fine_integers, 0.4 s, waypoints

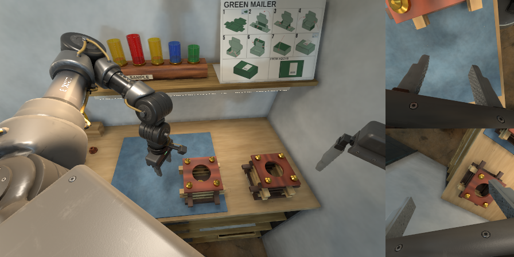R 404 -155 469, 0 0 -100, 19 98 0, 110. L 342 318 202, 0 0 -100, -99 -12 0, 60. Base. Head 32 46. Camera 119 45 764, 59 37 -72, 53 -85 0
40396,-15487,46916,3073,31260,18,11000,34154,31787,20195,23476,-20826,47,5965,0,0,0,5548,8000

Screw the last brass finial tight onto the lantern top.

40378,-15646,46803,3076,31262,25,11000,34023,36349,20650,24965,-19129,-38,5965,-1,5,-5,5544,8000
